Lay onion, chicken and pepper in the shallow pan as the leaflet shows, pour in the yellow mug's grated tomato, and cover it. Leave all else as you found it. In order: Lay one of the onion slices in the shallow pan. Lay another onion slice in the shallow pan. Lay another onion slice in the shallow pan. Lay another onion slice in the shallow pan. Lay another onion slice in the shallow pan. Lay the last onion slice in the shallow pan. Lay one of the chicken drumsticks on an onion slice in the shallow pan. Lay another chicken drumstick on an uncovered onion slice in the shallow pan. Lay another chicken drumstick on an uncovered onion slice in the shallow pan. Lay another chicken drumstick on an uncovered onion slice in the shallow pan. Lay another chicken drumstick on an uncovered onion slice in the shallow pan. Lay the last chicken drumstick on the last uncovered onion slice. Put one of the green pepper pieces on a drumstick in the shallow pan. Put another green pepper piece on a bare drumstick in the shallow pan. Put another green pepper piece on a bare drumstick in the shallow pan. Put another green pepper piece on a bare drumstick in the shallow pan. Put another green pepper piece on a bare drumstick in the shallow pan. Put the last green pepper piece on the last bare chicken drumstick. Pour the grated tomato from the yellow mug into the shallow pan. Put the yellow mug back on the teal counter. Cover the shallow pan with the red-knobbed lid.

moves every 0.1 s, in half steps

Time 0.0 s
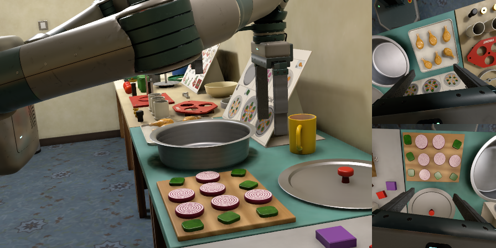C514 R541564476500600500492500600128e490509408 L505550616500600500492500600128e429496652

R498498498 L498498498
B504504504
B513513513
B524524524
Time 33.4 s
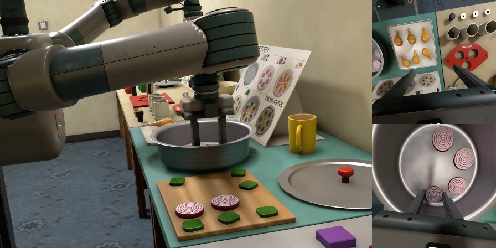C514 R509600526500600500598500520054e516515443 L505550650500600500480500598128e426496676

hold
hold
hold
R498500498500500500514
hold
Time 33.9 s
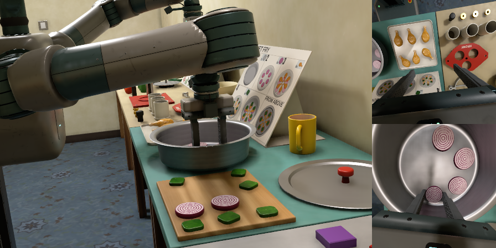C514 R509600526500600500598500520056e516515443 L505550650500600500480500598128e426496676

hold
hold
R498486498
R498464498
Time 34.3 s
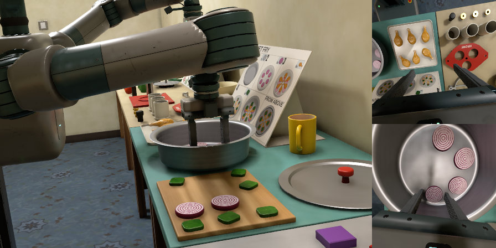C514 R509599526500600500598500520068e516515443 L505550650500600500480500598128e426496676

R499430492500504500500
R499396478500510500500
R502386448500524500500e470434443
R501402409500540500500e457444409
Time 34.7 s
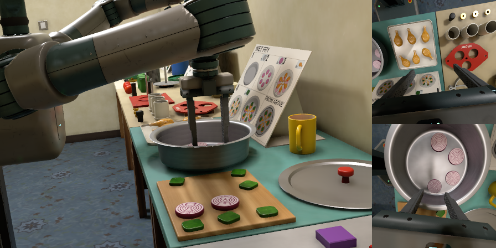C514 R510583521500600500599500512068e513507438 L505550650500600500480500598128e426496676

R502434375500554500500e446466377
R504466353500562500500e438492361
R505488343500566500500e429508356
R506498341500568502500e420518357
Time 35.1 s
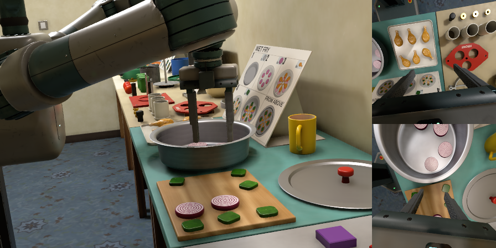C514 R511577497501600501597500476068e503503415 L505550649500600500480500598128e426496676

R506502341500568502500e413528364
R504506341498566502500e406534369
R503516347498556500500e405542381
R503528355498542500500e408548397
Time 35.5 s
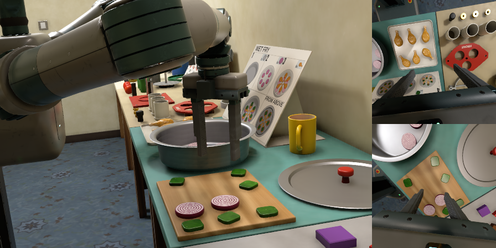C514 R512579470500600501582500442068e487508391 L505550649500600500480500598128e426496676

R503538383498526500500e425544422
R502542419498514500500
R501538456
R499528480
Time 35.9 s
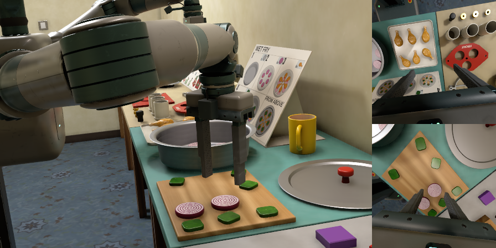C514 R513586457500600501576500435068e476515380 L505550649500600500480500598128e426496676

R499516492
R498506498
hold
hold
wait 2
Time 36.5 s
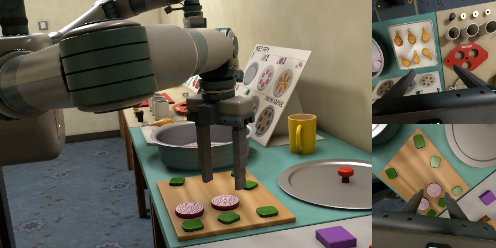C514 R513587456500600500576500435068e475516380 L505550649500600500480500598128e426496676

hold
R498498502
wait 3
R500520500
R500540500
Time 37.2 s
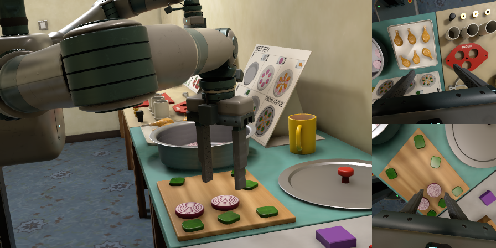C514 R513588457500600500576500435068e476517380 L505550649500600500480500598128e426496676

R500552500
R498548500
R498536500
R498524500
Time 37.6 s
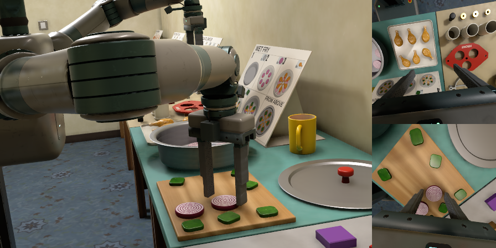C514 R513595457500600500576500435068e477520380 L506550649500600500480500598128e426496676

hold
R498504500
hold
hold
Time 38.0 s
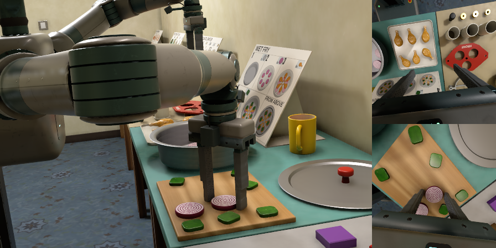C514 R513598457500600500576500435068e477521380 L505550649500600500480500598128e426496676

hold
R498498500500500500484
hold
hold
hold
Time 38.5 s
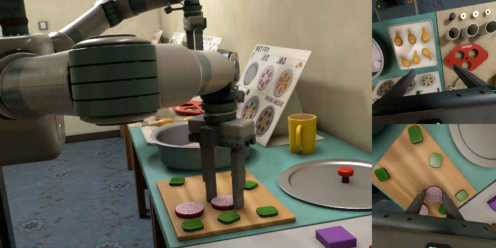C514 R513598457500600500576500435055e477521380 L505550649500600500480500598128e426496676

R498486500
R498462502
R493432517e508468511
R485406544500502500500e526448530
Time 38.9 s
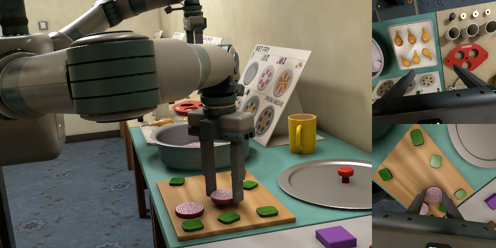C514 R513595457500600500576500435054e477519380 L506550649500600500480500598128e426496676

R476402579e550436556
R467418612500506500500e573436582
R460446636500508502500e588436604
R455468649500508502500e595440623
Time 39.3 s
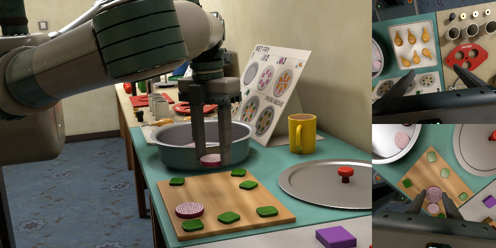C514 R508579474501600500574499433054e487508392 L505550649500600500480500598128e426496676

R453484653500508502500e595446638
R453492655500510500500e589454647
R452498657502510500500e580460656
R452500657502510500500e571466662
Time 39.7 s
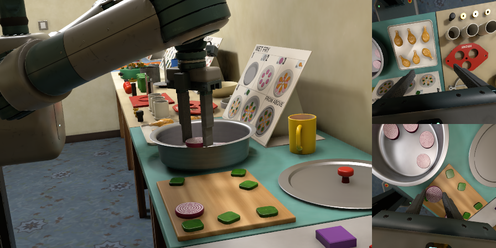C514 R500577500500600499571499429054e502499416 L506550649500600500480500598128e426496676

R453512653502508500500e562480665
R454530647502508500500e554494666
R461562626502506500500e547522647
R472594595e541548617
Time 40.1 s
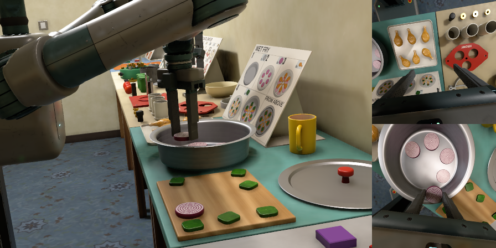C514 R493581525500600498567499426054e511496445 L505550650500600500480500598128e426496676

R483604558504504501500
R492592527
R497566508
R498540500
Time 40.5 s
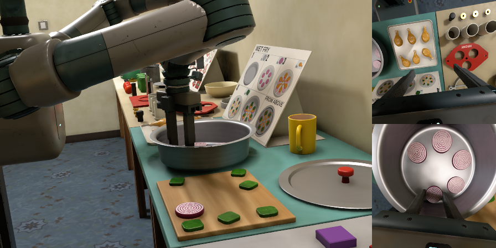C514 R491597532499600499566500425054e516505455 L506550649500600500480500598128e426496676

R498520498
R498508498
hold
hold
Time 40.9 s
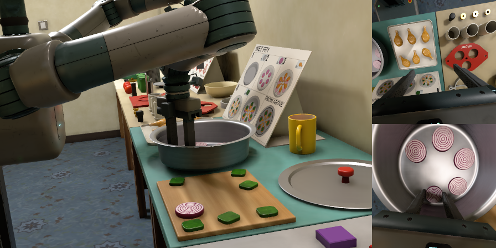C514 R490600532500600500566500425054e516507455 L505550650500600500480500598128e426496676

hold
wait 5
R498500498500500500514
hold
hold
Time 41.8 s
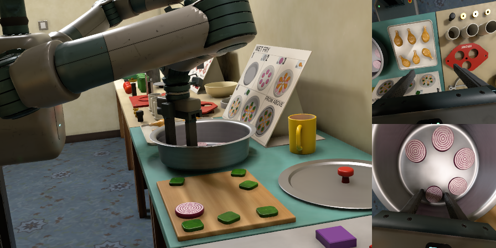C514 R490600532500600500566500425068e516508455 L505550650500600500480500598128e426496676

hold
R498486498
R498464498
R499430490
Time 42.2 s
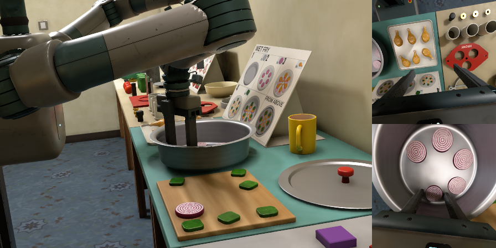C514 R490597532499600500566500425068e516506455 L506550650500600500480500598128e426496676

R499396478500498498500e477436464
R502388448500496498500e468430432
R501402411500494500500e461448395
R502434375500494502500e454474362
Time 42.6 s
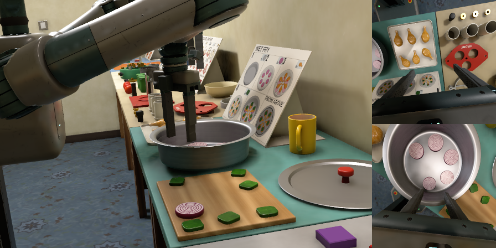C514 R491581525501600500567500426068e511496444 L505550650500600500480500598128e426496676

R503466355500492502500
R505486343498490500500
R504498341498490500500
R506500339498490500500e416542334
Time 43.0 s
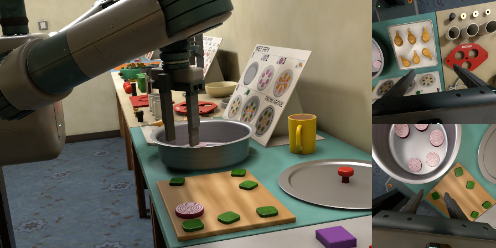C514 R492577497501600501572500430068e502498416 L505550649500600500480500598128e426496676

R506502339498492502500e403548338
R504504339498492502500e390554346
R504508341498492502500e382562357
R503518347498492500500
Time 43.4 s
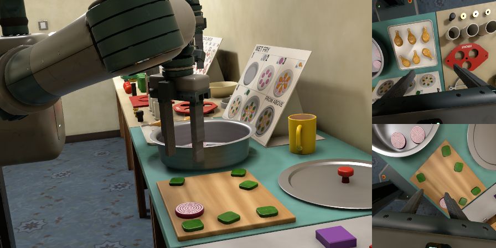C514 R494578470500600501575501434068e483507389 L505550649500600500480500598128e426496676

R505530357498494500500
R504540381
R502544417
R501538454
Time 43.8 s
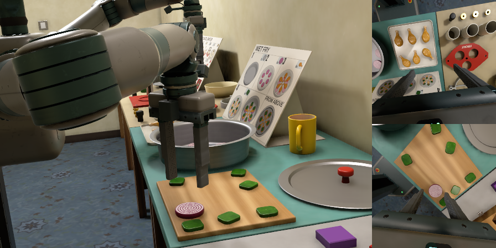C514 R495583453500600501576501435068e465518373 L505550649500600500480500598128e426496676

R501528480
R499516492
hold
hold
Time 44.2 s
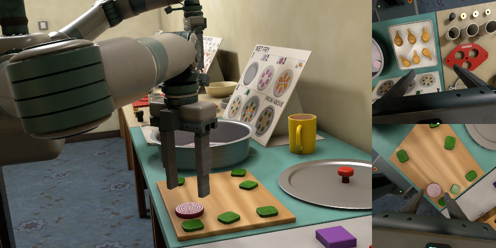C514 R495587450500600500576500435068e463521371 L506550649500600500480500598128e426496676

hold
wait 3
R500498502
hold
hold
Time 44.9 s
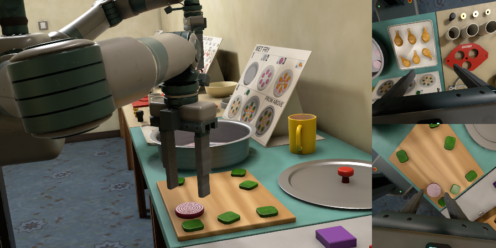C514 R495587450500600500576500435068e463521371 L505550649500600500480500598128e426496676

hold
R498520502
R498540502
R498554502
R498550500
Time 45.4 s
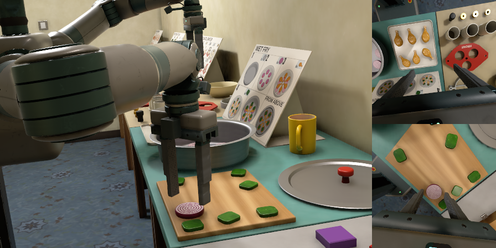C514 R495592451500600500576500435068e464522372 L505550649500600500480500598128e426496676

R498538500
R498524500
hold
hold
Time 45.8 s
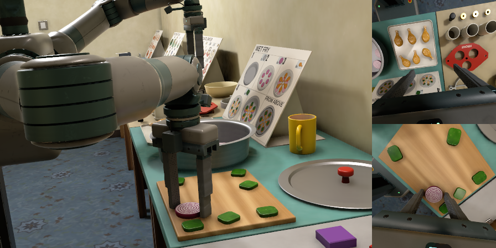C514 R495598451500600500576500435068e464524372 L505550649500600500480500598128e426496676

hold
hold
R498498500500500500484
hold
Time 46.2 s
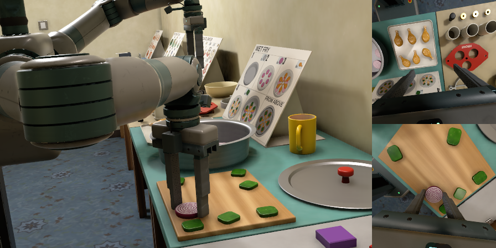C514 R495598451500600500576500435056e464524371 L505550649500600500480500598128e426496676

hold
hold
R498486500500500500497e502488502
R498466502
R497440518500502500500
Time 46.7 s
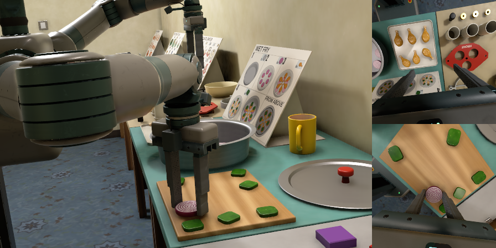C514 R495596451500600500576500435054e464523371 L506550649500600500480500598128e426496676

R495416544500506500500
R494410578500514500500
R492422610500524500500e599422584
R488442634500538500500e615416608
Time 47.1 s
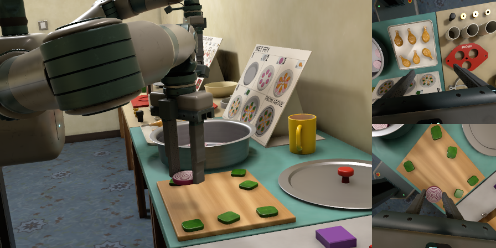C514 R494582461500600500571500430054e474514379 L505550649500600500480500598128e426496676

R486462646500550500500e620416629
R484476649500558500500e616426643
R485486652502560500500e605434653
R485494652502562500500e593442662
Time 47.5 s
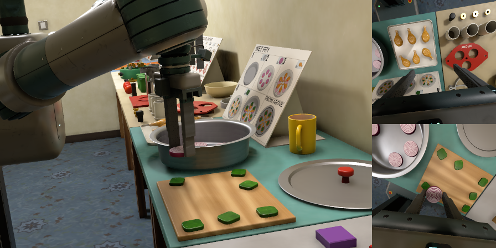C514 R492577486500600499547499412054e494500402 L506550649500600500480500598128e426496676

R487498654502562500500e581448664
R485500653502564500500
R487502654502564500500
R487508654502562498500
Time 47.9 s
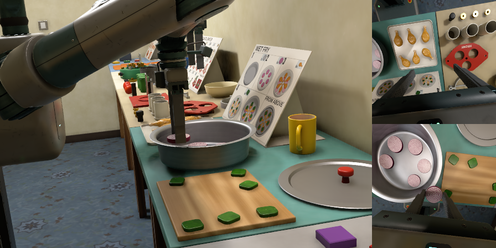C514 R490577512500600499511499401054e506491432 L505550650500600500480500598128e426496676

R487514652502562498500e534480667
R486528648504556499500e524492663
R487544644504548499500e519508659
R490566624502534500500e517530640
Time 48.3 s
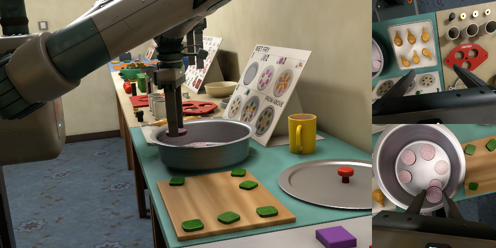C514 R487581537500600499478499402054e510489460 L505550650500600500480500598128e426496676

R493586598502522500500
R496590564502512500500
R499578532
R498554512
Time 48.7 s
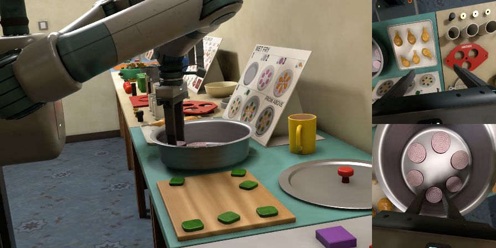C514 R486595551499600499468499405054e513496477 L506550650500600500480500598128e426496676

R500534500
R500518500502500498500
hold
hold
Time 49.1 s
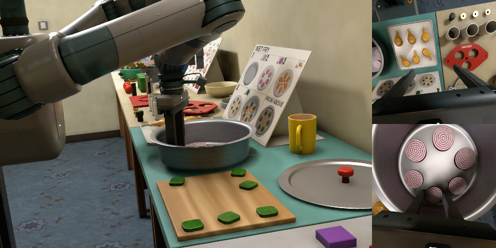C514 R487600552500600500468500405054e514499478 L505550650500600500480500598128e426496676

hold
hold
R499500496500500500514 L489498478500500500460
R499496496 L480498457500500498460
R499478496 L465496422500500498460
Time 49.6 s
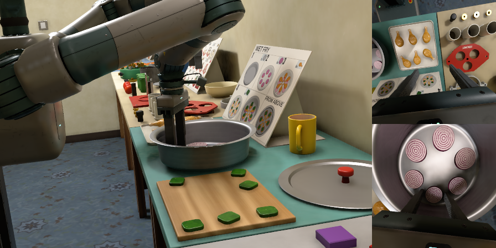C514 R487600552500600500468500405068e514500478 L504550647500600500480500598088e425496676

R499454494 L453496396500498500476
R508424477 L442496374e508476487
R517406452500498500500 L437498365e515470482
R530408420500494500500 L436504361500498500500e522468477
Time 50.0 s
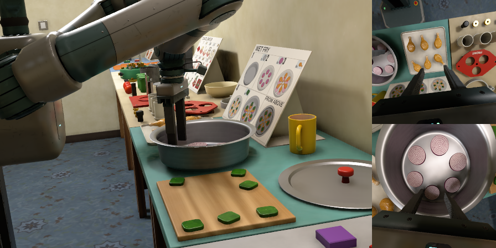C514 R488590549500600500469500405068e512493472 L496550628501600500479500598064e426492675

R540422395500490500500 L438514363e530472474
R549444376500486500500 L442542372e538482473
R552462366500482500500 L448570385498498502500e546496475
R553478362500480500500 L457600409e552514479
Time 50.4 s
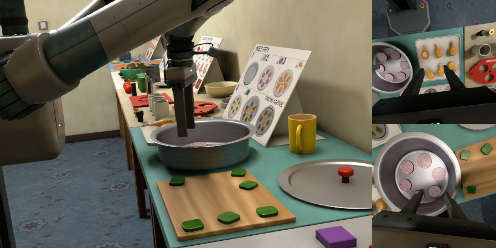C514 R496578529500600501476501403068e509489448 L487556607501600501478499598064e431488670

R553488362498478500500 L468620430498496502500e555532486
R553492362498478500500 L479626454e552546494
R555496361498478500500 L484622471e545552497
R555498361498478500500 L490596484e532546501
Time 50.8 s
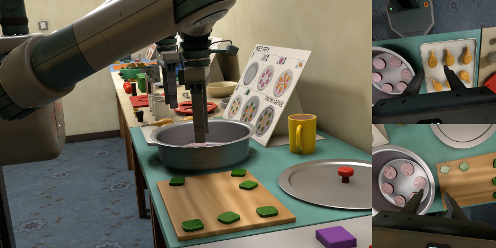C514 R506577506500600501489501401068e503494422 L483576597500600501476499597064e440494668

R553500360498478500500 L493568493e522536501
R553498360498478500500 L497540495e512522502
R553500360498478500500 L498524498
R555502361498480500500
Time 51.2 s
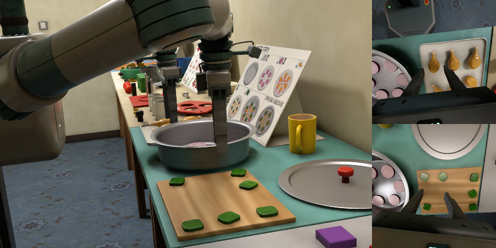C514 R515577483500600501502501400068e493501401 L482586596500600500476500597064e443499669

R555504361498480500500e434542411
R555510361498482500500e437540422
R553516364498486498500e439538432
R549528376498490498500e449538446
